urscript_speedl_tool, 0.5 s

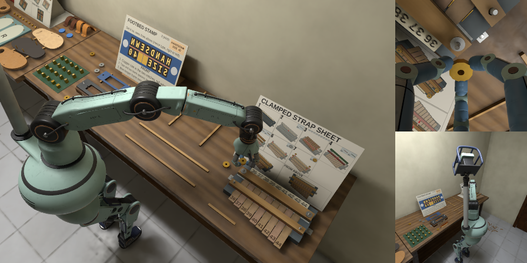R 182 1026 650, 0 100 0, -92 0 40, 24, tips 0 -20 146, 17 10 146, -17 10 146. Base. Camera 1954, 0 79 61, 100 0 0

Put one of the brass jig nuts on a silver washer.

speedl(in_tool([0.006, -0.013, -0.002, 0.00, 0.00, 0.00]), a=5)
rq_move(240)
set_thumb([0.000, 0.000, 0.000])
set_index([0.000, 0.000, 0.000])
set_middle([0.000, 0.000, 0.000])
set_base([0.000, 0.000, 0.000])
